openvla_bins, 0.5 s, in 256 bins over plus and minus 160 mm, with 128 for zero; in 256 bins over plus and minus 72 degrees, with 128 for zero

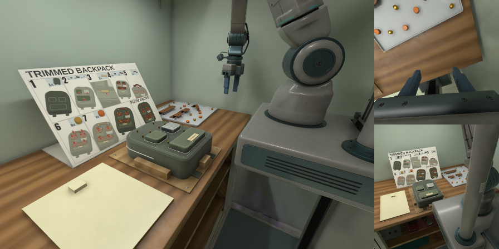R 209 -165 809, -2 91 41, 74 -26 62, 64. Base. Camera 324, 3 -92 -40

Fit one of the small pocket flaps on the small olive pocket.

44 146 143 128 115 123 149 128 128 128
